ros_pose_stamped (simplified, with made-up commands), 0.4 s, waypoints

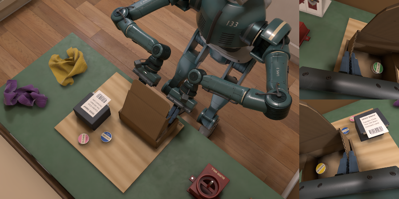R 520 -91 151, 73 -1 -68, -6 -100 -4, 3. L 517 96 154, 73 3 -68, 5 -100 2, 3. Base. Camera 957 352 1290, -35 -29 -89, -67 74 2
right_pose: {position: {x: 0.5200, y: -0.0913, z: 0.1511}, orientation: {x: -0.916, y: 0.037, z: -0.398, w: 0.008}}
right_gripper: {position: 0.0033}
left_pose: {position: {x: 0.5167, y: 0.0964, z: 0.1539}, orientation: {x: -0.916, y: -0.028, z: -0.400, w: 0.003}}
left_gripper: {position: 0.0030}
base: {forward: 0.0000, left: 0.0000, turn_left: 0.000}

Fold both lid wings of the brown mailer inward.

right_pose: {position: {x: 0.5067, y: -0.0973, z: 0.1195}, orientation: {x: -0.916, y: 0.010, z: -0.402, w: 0.001}}
right_gripper: {position: 0.0050}
left_pose: {position: {x: 0.5023, y: 0.1001, z: 0.1244}, orientation: {x: -0.916, y: -0.002, z: -0.402, w: 0.001}}
left_gripper: {position: 0.0050}
base: {forward: 0.0006, left: 0.0002, turn_left: 0.000}
